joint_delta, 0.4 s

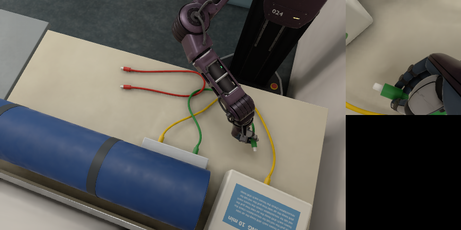R joints 97 21 -113 86 105 -52 142, 527 52 85, -4 82 -57, 14 -56 -82, 10, tips 12 28 104, 19 53 105, 5 50 105, -8 35 47, -18 35 43. Torso joints 653. Base. Camera 776 -90 898, -26 -17 -95, -40 91 -5

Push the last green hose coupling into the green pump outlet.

R477475471452474631710490t503521491i499490497m500491496r500500500l500500500
